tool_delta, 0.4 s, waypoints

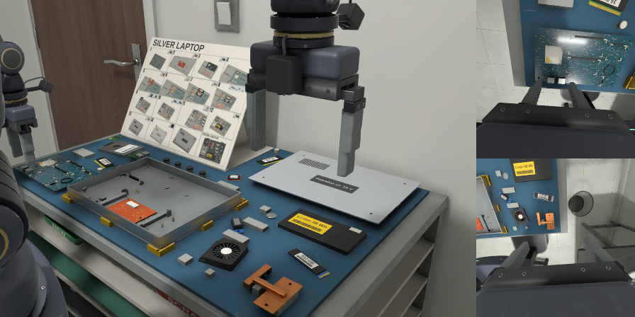R 67 188 468, 0 100 0, 76 0 -65, 110. L -504 371 927, 0 100 -1, 75 0 -66, 55. Base. Camera 431, -1 39 92, 100 2 0

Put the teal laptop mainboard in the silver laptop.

R500500500500500500500 L500502526 B500500500
